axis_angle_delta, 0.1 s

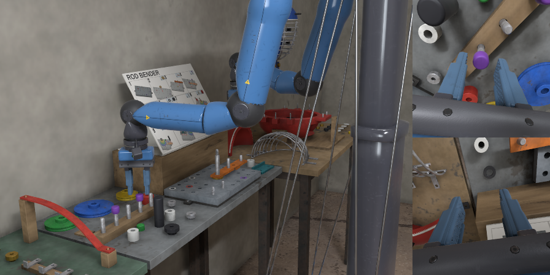R 502 -288 181, 0 0 -100, -10 99 0, 48. L 451 329 90, 0 0 -100, 81 59 0, 38. Base. Camera -472 1233 546, 58 -78 -23, -80 -59 -2

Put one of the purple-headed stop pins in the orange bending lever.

right position: 0.0 0.0 0.0
left position: 0.0 -0.1 -1.6; rotation: 0.29 -0.96 0.02 0.1
base: 0.0 0.0 0.0
